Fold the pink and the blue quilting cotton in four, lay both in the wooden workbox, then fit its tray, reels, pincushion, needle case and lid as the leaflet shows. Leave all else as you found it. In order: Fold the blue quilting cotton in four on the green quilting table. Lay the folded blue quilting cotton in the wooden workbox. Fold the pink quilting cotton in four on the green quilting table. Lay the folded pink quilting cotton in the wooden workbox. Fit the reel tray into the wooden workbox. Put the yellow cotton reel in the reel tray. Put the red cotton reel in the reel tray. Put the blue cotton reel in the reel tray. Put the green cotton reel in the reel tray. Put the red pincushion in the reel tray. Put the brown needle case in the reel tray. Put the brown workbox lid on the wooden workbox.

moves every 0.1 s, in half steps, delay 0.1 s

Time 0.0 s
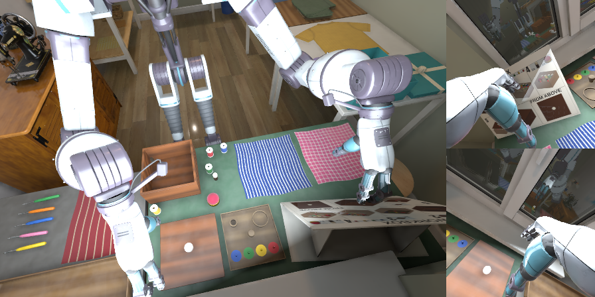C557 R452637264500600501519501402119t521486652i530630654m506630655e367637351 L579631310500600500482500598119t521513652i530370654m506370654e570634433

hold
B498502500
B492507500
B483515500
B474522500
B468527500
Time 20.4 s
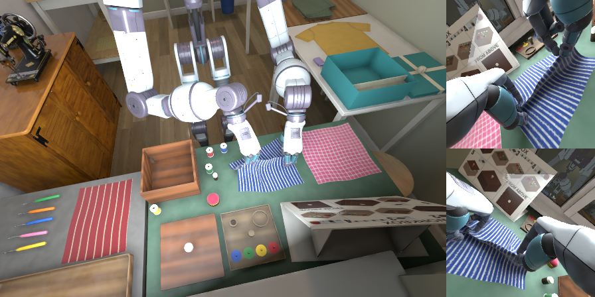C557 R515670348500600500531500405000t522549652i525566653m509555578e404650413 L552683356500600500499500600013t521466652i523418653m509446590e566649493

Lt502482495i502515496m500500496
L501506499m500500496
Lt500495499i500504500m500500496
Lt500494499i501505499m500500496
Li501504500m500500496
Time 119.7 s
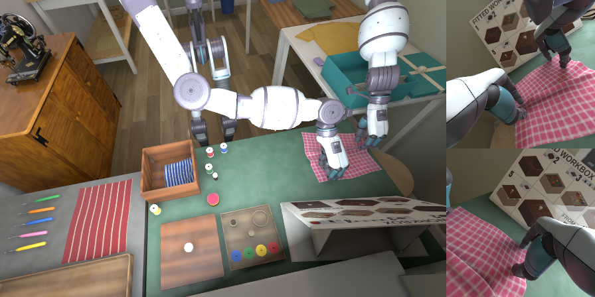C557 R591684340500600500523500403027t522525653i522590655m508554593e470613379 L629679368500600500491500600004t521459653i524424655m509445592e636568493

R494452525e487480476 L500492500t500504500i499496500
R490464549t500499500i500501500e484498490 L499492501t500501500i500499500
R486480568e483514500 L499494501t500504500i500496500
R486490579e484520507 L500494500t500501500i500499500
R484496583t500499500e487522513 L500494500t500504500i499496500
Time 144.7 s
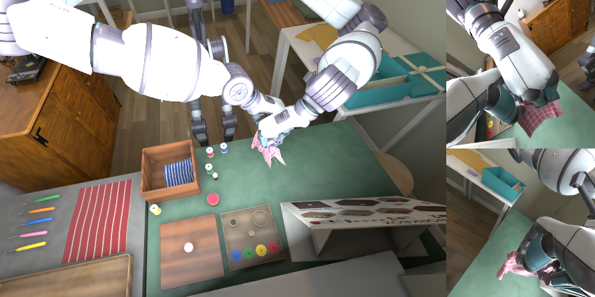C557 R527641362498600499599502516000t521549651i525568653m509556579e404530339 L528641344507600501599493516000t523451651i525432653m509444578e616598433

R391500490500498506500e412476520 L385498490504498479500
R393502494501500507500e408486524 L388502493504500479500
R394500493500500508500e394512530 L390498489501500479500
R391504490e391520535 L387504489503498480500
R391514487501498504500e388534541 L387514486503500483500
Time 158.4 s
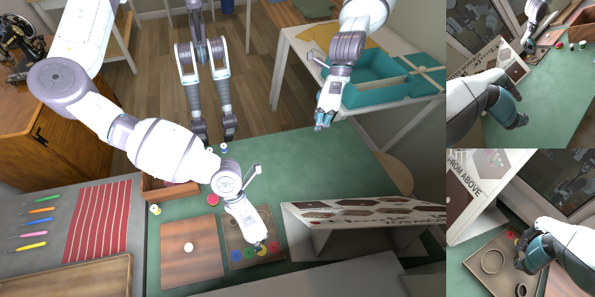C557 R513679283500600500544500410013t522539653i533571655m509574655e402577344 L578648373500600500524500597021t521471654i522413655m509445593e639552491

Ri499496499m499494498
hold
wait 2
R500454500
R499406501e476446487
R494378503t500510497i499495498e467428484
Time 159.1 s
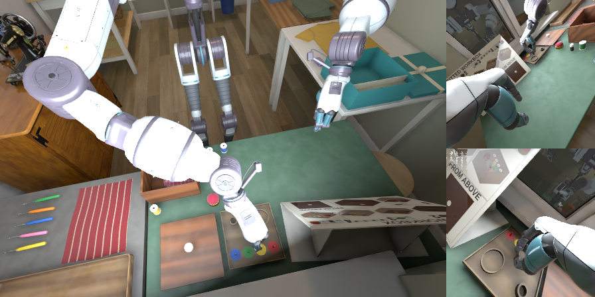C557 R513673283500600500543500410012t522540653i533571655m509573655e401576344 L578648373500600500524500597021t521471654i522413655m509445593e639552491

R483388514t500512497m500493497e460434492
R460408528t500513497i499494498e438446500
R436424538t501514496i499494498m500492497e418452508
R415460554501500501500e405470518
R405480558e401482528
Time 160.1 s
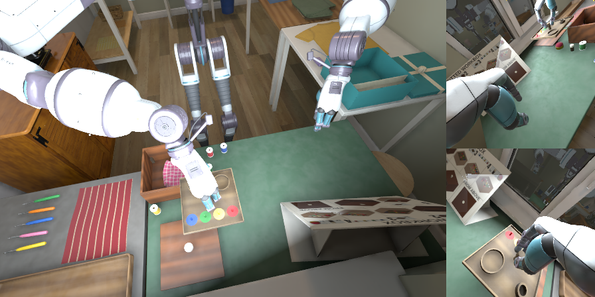C557 R478647305500600499543499410011t522541653i534571655m509573655e360557353 L578648373500600500524500597021t521471654i522413655m509445593e639552491

R402500564501502501500e408490561
R402498564e407490568
R402502564e411490572
R402500561e414488578
R404500559e417486583
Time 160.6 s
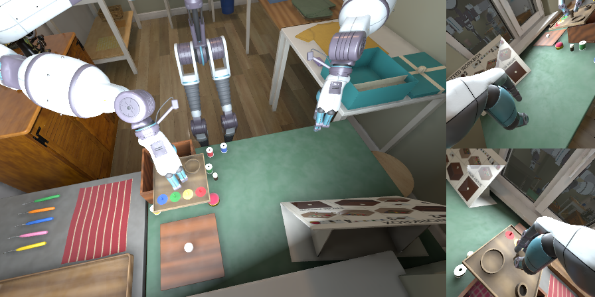C557 R452647321500600499543499410011t522541653i534571655m509573655e336555370 L578648373500600500524500597021t521471654i522413655m509445593e639552491

R404502562e418486590
R411498558e428484589
R443500537501502499500e456488558
R482498513e484492521
R501500499501500501500e501498499
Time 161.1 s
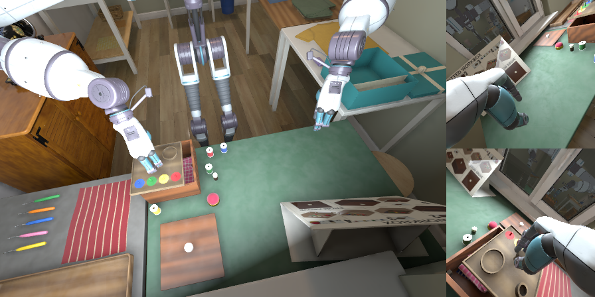C557 R432647334501600498542498409011t522541653i534571655m509573655e317552391 L577648373500600500524500597021t521471654i522413655m509445593e639552491

hold
hold
R518510524494498503500
R534522545487498504500
R530526538
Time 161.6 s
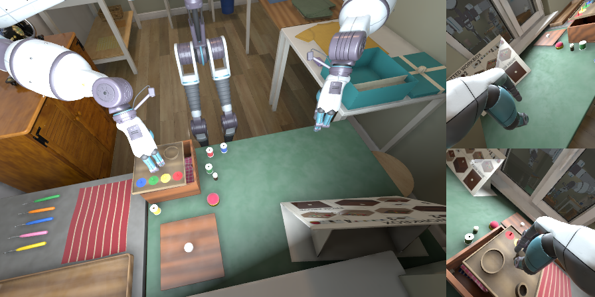C557 R435649337499600497543497410011t522541653i534571655m509573655e318553390 L578648373500600500524500597021t521471654i522413655m509445593e639552491

R513520516
R506514506
R506510508
R503508506501500499500
R501510501503500497500
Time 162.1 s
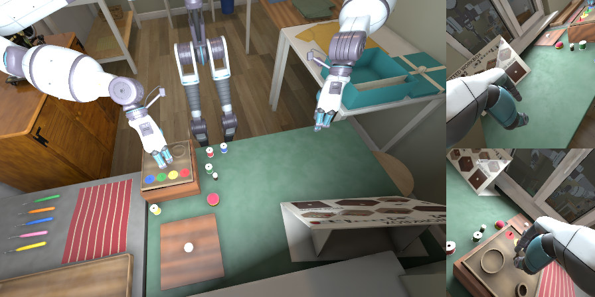C557 R438653341498600494543495410011t522541653i534571655m509574655e321558387 L578648373500600500524500597021t521471654i522413655m509445593e639552491

R497512497503500497500
R496512496503500497500
R496508496
R499502499501500499500
hold
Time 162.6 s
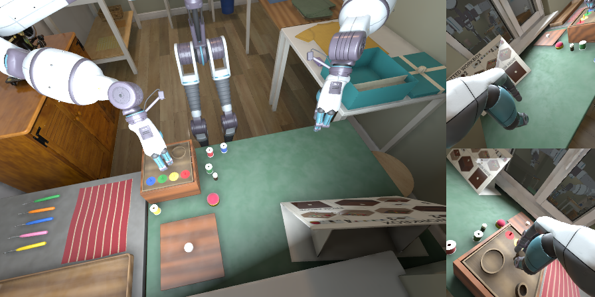C557 R438656341500600496543496410011t522541653i534571655m509574655e320558388 L578648373500600500524500597021t521471654i522413655m509445593e639552491

hold
R500500500
hold
hold
R501500501
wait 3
R500516500
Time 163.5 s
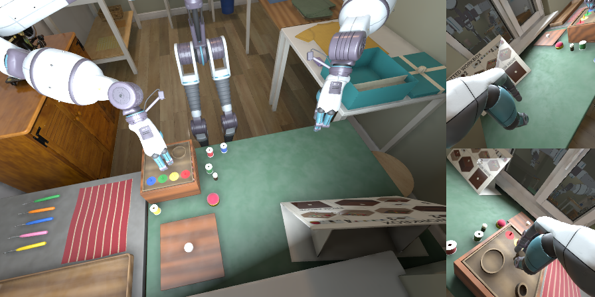C557 R438656341500600496543496410011t522541653i534571655m509574655e320559388 L578648373500600500524500597021t521471654i522413655m509445593e639552491

R499532499e510508490
R499540499
R500536497
R500534500
R500526503
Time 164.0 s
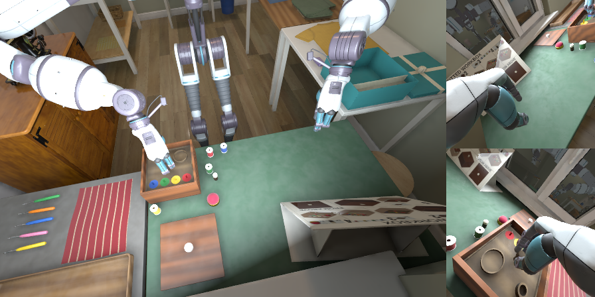C557 R438664341500600496543496410011t522541653i534571655m509574655e322561386 L578648373500600500524500597021t521471654i522413655m509445593e639552491

R499518501
R500512500
hold
hold
hold
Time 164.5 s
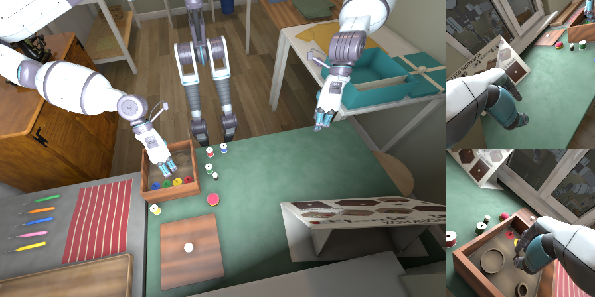C557 R438669341500600496543496410011t522541653i534571655m509574655e323564386 L578648373500600500524500597021t521471654i522413655m509445593e639552491

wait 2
R500500500t500506498i499497499m500495498
Rt500501500i500499500m500499500
Rt500499500i500501500m500501500
R500500500i500501500m500501500
Ri500501500m500501500
Rt500499500i500502500m500501500
Rt500496500i500506500m500506500
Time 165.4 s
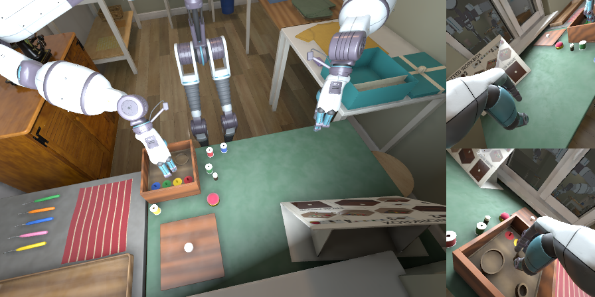C557 R438669341500600496543496410015t522538653i534573655m509575656e323564386 L578648373500600500524500597021t521471654i522413655m509445593e639552491

Rt500491500i500511500m500511499
Rm500509499
Rt500496500m500504499
Rt500501500
hold
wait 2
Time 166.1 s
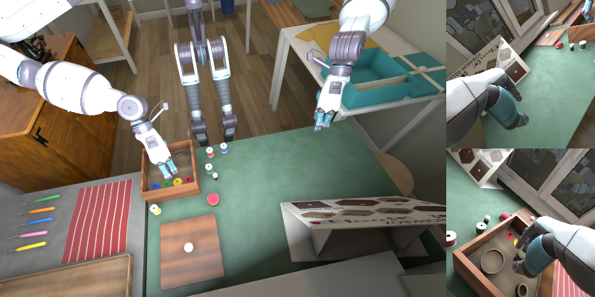C557 R438669341500600496543496410032t522532653i534584655m509585654e323564386 L578648373500600500524500597021t521471654i522413655m509445593e639552491

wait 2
R499472499
R499448496500502500500
R497452486499516501500e499482496
R496476479499530501500e514500483
R494486472496538501500e521510476
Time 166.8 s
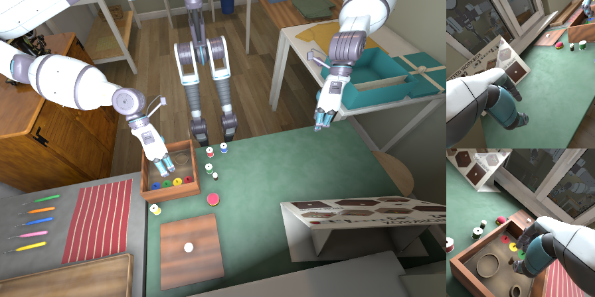C557 R437661339500600496539496408032t522532653i534584655m509585654e322561387 L578648373500600500524500597021t521471654i522413655m509445593e639552491

R494490469496540501500t500499500i500501500
R494490469496538501500
R492490469497538503500
R493488470497540503500
R494488469494540503500
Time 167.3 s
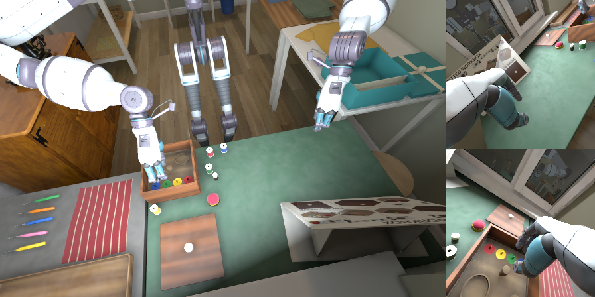C557 R435658332498600493505493400033t522531653i534585655m509585654e327564381 L578648373500600500524500597021t521471654i522413655m509445593e639552491

R494490469494538503500e537512466
R494492469497538503500t500499500i500501500m500501500
R494490469497538503500
R493490470496540504500
R493488467494540503500
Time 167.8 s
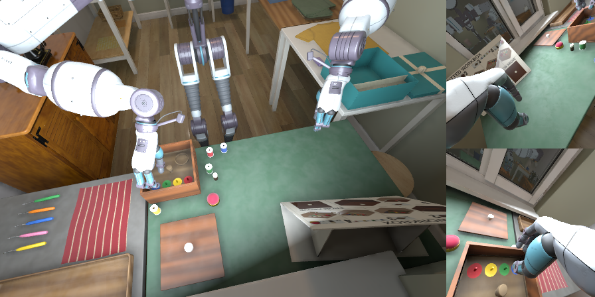C557 R433655324494599492470490405035t522531653i534586655m509586654e336568373 L578648373500600500524500597021t521471654i522413655m509445593e639552491

R496490467496538501500t500499500m500501500e540512469
R494490469497538503500e540510469
R493488467496540504500e540512472
R493488467496540501500e541514476
R494490469496538501500
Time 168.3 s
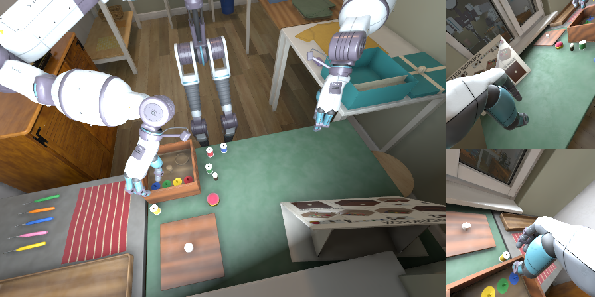C557 R431652315490599491439487422036t522530653i534586655m509587654e345572366 L578648373500600500524500597021t521471654i522413655m509445593e639552491

R496494470497538503500
R494496472497538503500t500499500i500501500
R496500476497538503500e541516479
R497512477497536503500e541502476
R497540480497522503500e534508483
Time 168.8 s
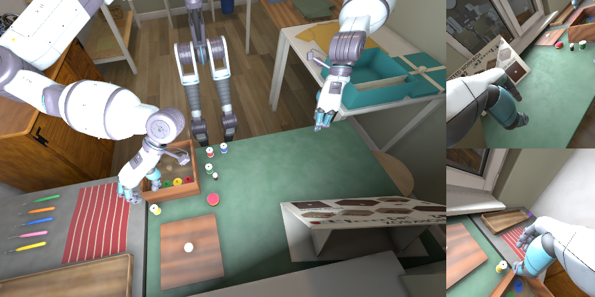C557 R429650308486599493416484448037t521529653i534587655m509587654e354576361 L578648373500600500524500597021t521471654i522413655m509445593e639552491

R496572484e523524494
R496594493e517538503
R499586496e517536506
R500554500e510522504
R501520501499500499500
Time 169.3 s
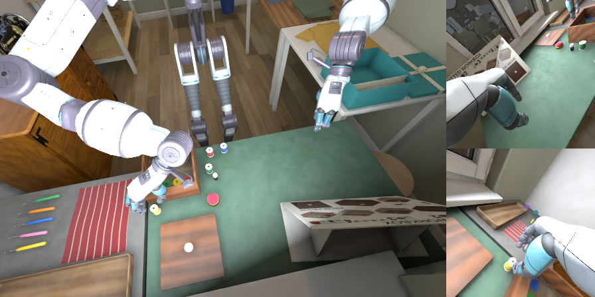C557 R429668305484598493412482457037t521529653i534587655m509587654e361582360 L578648373500600500524500597021t521471654i522413655m509445593e639552491

hold
hold
R492522500
R484542499
R487550499
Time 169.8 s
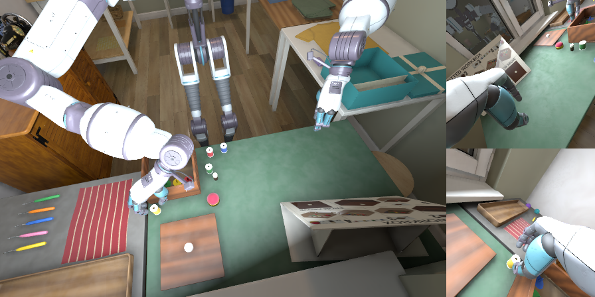C557 R428671305484598493411483457037t521529653i534587655m509587654e362584360 L578648373500600500524500597021t521471654i522413655m509445593e639552491

R497540497
R501526501
hold
hold
Rt500502500i500497500m500498500
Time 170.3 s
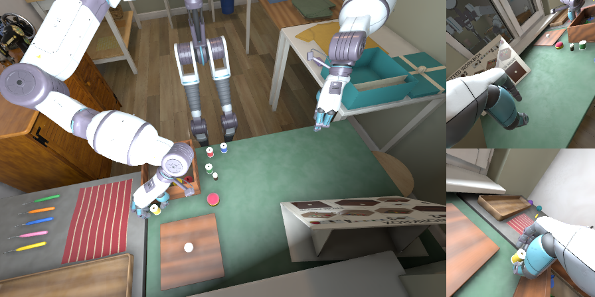C557 R427680305484598493411483457037t521529653i534587655m509587654e363588361 L578648373500600500524500597021t521471654i522413655m509445593e639552491

Rt500505500i500493500m500495500
Rt500505500
Rt500505500i500493500m500495500
Rt500504500i500493500m500495500
Rt500504500i500493500m500495500
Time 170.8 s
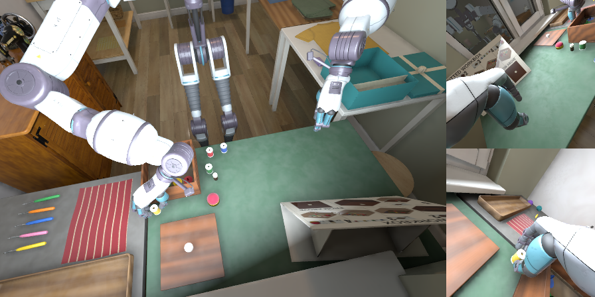C557 R427680305484598493411483457026t522534653i534580655m509582654e363588362 L578648373500600500524500597021t521471654i522413655m509445593e639552491

Rt500499500i500498499m500495500
Rt500502500i499497499m500499500
Rt500507498i499496499m500498499
Rt501511498i499495499
hold
